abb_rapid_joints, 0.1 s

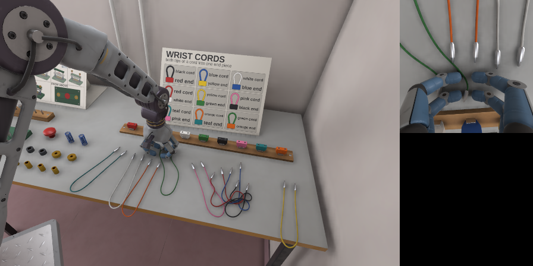R joints -33 33 107 1 37 -103, 774 300 -2, 3 3 -100, -71 71 0, 16, tips 18 -15 130, 18 16 130, -18 16 131, -18 -16 131. Torso joints 300. Camera 601 -259 622, 38 63 -67, 87 -49 3
MoveAbsJ [-32.8,33.5,106.8,1.0,37.1,-103.1], vmax, fine, tool0;
g_MoveTo 15.6;
Set_thumb [18.4,-15.3,129.9];
Set_index [18.4,16.3,129.9];
Set_middle [-18.4,16.4,130.6];
Set_ring [-18.4,-16.4,130.6];
Set_torso [299.5];

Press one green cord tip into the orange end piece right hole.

MoveAbsJ [-32.8,33.7,107.0,1.1,36.6,-103.2], vmax, fine, tool0;
g_MoveTo 9.4;
Set_thumb [18.4,-11.9,130.9];
Set_index [18.4,12.2,130.9];
Set_middle [-18.4,11.4,130.6];
Set_ring [-18.4,-11.5,130.6];
